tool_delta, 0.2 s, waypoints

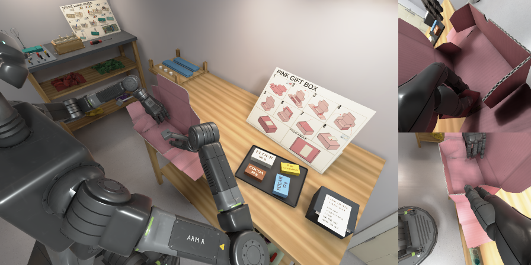R -74 600 429, -27 93 -25, -17 21 96, 30, tips 55 104 74, 27 143 97, 4 154 102, -17 142 101, -40 122 85. L -210 670 731, 16 97 16, -74 1 67, 0, tips 16 -38 123, 21 -52 126, 5 -48 124, -12 -44 120, -28 -88 110. Base. Camera 1530, 0 72 70, 100 0 0

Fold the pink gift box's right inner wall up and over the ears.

R480473520490494486501i500500500m500500500r499503496l500500500 L504500508499502501501t500471486i498524488m499503499r500500500l500499500 B500500500
